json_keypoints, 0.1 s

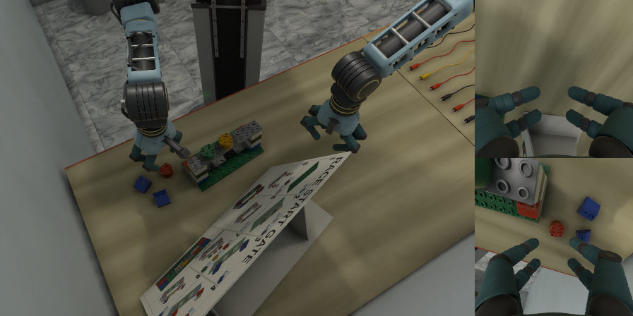R 400 -136 77, -8 -11 -99, 83 -56 -1, 44, tips 18 -30 131, 19 30 131, -19 30 131, -19 -30 131. L 349 259 81, 0 0 -100, 53 85 0, 33, tips 19 25 109, 19 -24 109, -19 -25 109, -19 24 109. Base. Camera 795 61 792, -48 -2 -88, -4 100 0
{"right": {"points": [410.0, -122.7, 196.0, 373.4, -118.6, 77.4, 426.4, -154.0, 77.0], "thumb": [18.0, -29.6, 131.2], "index": [18.6, 30.4, 131.0], "middle": [-18.6, 29.9, 130.8], "ring": [-18.6, -29.7, 130.9]}, "left": {"points": [349.0, 258.9, 201.3, 362.7, 281.6, 81.4, 334.6, 236.9, 81.3], "thumb": [18.5, 24.5, 109.3], "index": [18.6, -24.4, 108.8], "middle": [-18.6, -24.6, 108.9], "ring": [-18.6, 24.5, 109.2]}, "base": [0.0, 0.0, 0.000]}

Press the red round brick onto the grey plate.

{"right": {"points": [411.8, -128.0, 170.6, 376.6, -120.3, 51.7, 424.9, -162.0, 51.8], "index": [18.6, 30.8, 130.9], "middle": [-18.6, 29.3, 131.1], "ring": [-18.6, -29.4, 131.0]}, "left": {"points": [349.0, 259.1, 201.3, 362.6, 281.7, 81.3, 334.6, 237.1, 81.3], "index": [18.6, -24.7, 108.9], "middle": [-18.6, -25.4, 109.0], "ring": [-18.6, 25.1, 108.9]}, "base": [0.1, 0.1, 0.000]}
